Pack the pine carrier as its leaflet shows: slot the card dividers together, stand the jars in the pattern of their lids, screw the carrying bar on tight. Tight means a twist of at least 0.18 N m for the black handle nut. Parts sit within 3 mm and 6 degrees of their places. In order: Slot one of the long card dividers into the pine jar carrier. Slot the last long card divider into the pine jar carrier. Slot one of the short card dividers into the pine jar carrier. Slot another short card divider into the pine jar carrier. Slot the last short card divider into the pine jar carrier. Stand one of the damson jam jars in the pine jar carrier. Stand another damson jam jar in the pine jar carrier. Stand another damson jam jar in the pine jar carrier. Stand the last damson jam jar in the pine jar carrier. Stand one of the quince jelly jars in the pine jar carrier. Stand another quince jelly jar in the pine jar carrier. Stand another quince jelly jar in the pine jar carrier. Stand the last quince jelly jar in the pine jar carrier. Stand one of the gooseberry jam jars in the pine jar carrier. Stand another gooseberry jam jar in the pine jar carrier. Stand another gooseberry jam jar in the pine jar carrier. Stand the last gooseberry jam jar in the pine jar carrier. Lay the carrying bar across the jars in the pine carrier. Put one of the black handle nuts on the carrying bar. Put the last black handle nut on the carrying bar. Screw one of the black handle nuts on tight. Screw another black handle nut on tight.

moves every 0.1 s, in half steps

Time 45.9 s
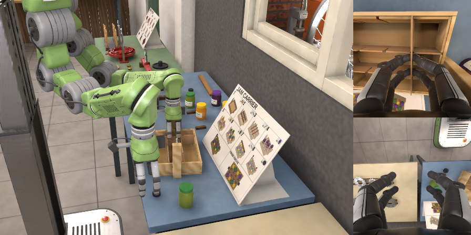C529 R477651434500600500476500597066t518459647i518541647m482541647r482459647e426612487 L493697563501600492493508599000t519505646i518493646m482493646r482505646e420637593

L497524501
hold
L496504503
L496504503
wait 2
L496506503
L496508503
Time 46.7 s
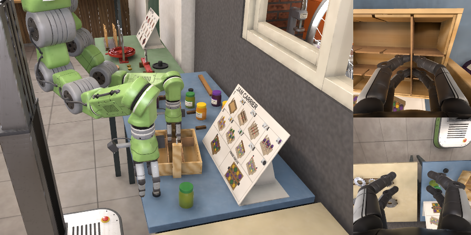C529 R477651434500600500476500597066t518459647i518541647m482541647r482459647e426612487 L493699563501600492493508599000t519505646i518493646m482493646r482505646e420637593

hold
hold
hold
L496488503
L496468503
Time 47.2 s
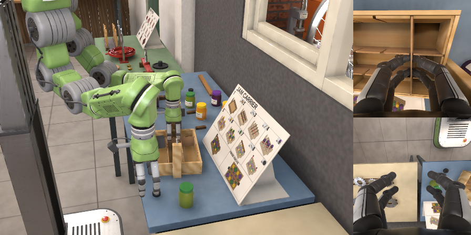C529 R477651434500600500476500597066t518459647i518541647m482541647r482459647e426612487 L493697563501600492493508599000t519505646i518493646m482493646r482505646e420637593

L497452501
L497448501
L497450501
L497456501
L497474501
